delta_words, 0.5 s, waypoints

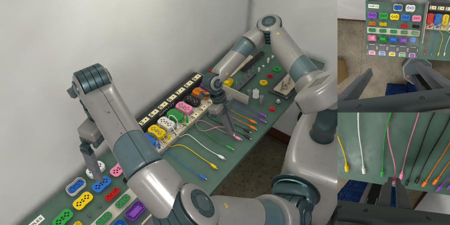R 203 1198 1073, 32 91 -25, 63 -1 78, 11. L -196 742 589, 0 100 0, 48 0 88, 128. Base. Camera 1264, -5 70 71, 100 7 0

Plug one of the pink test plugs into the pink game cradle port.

R left 86 up 41 away 90 tipaway 23 cw 1 tipleft 28 close 11 L left 1 tipaway 0 B500500500
